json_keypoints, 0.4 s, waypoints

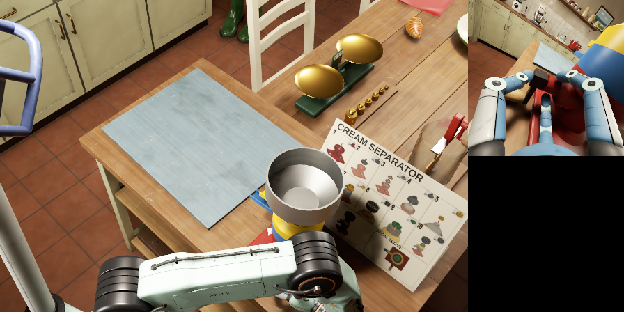R 292 -210 84, 37 93 -4, 93 -37 1, 44, tips 0 -32 147, 25 14 147, -26 15 146. Base. Camera -291 -374 1303, 56 27 -78, 43 -90 0
{"arm": {"points": [247.7, -321.8, 87.9, 261.7, -198.5, 83.2, 321.5, -222.0, 84.0], "thumb": [0.0, -32.0, 147.3], "index": [25.1, 14.2, 146.8], "middle": [-25.6, 14.7, 146.3]}, "base": [0.0, 0.0, 0.000]}

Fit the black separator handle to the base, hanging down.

{"arm": {"points": [248.0, -323.7, 88.2, 264.0, -201.2, 83.1, 320.0, -223.3, 84.0], "thumb": [0.0, -25.8, 145.6], "index": [25.1, 14.0, 146.9], "middle": [-25.5, 14.5, 146.4]}}
